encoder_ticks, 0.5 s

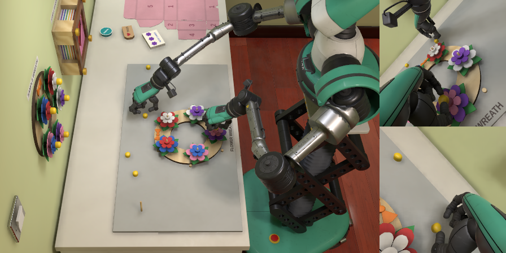R joints 65 22 -78 61 47 -45 34, 638 -85 30, 0 1 -100, 97 26 0, 16, tips 18 25 106, 17 69 107, 6 44 74, -10 40 66, -22 39 59. L joints 63 38 -94 124 22 -76 79, 375 16 65, 0 0 -100, -97 25 0, 6, tips 18 -31 106, 18 -61 108, 7 -44 69, -10 -40 62, -21 -39 56. Torso joints 328. Base. Camera 521 1194 1491, -3 -64 -77, -100 1 2
2786,2304,1157,2747,2586,1535,2433,16,18,25,106,17,69,107,6,44,74,-10,40,66,-22,39,59,2767,2486,979,3453,2296,1187,2950,6,18,-31,106,18,-61,108,7,-44,69,-10,-40,62,-21,-39,56,328,0,0,2048

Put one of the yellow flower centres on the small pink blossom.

2785,2304,1157,2748,2586,1535,2433,15,17,26,106,17,69,107,6,44,73,-10,40,66,-21,39,59,2760,2484,974,3447,2285,1193,2953,3,17,-32,105,18,-57,107,7,-44,69,-10,-41,61,-21,-39,56,328,0,0,2048
